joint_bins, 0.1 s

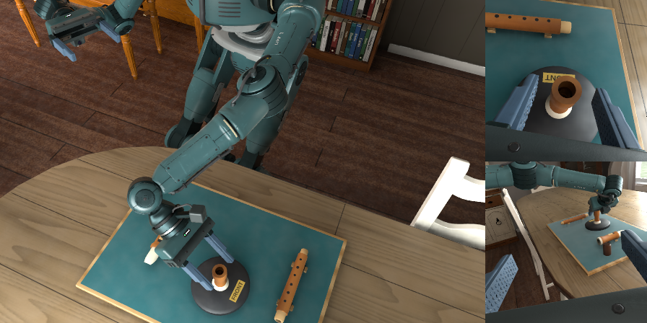R joints 10 33 8 121 -69 74 -50, 392 -150 250, 19 98 -7, 98 -19 7, 110. L joints 86 16 -113 37 -119 92 116, 629 384 86, 0 76 -64, 100 0 0, 58. Torso joints 302. Base. Camera 870 597 846, -51 -34 -79, -56 83 1

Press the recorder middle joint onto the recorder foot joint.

128 128 128 128 128 128 128 255 133 132 129 140 129 129 126 136 128 128 128 128
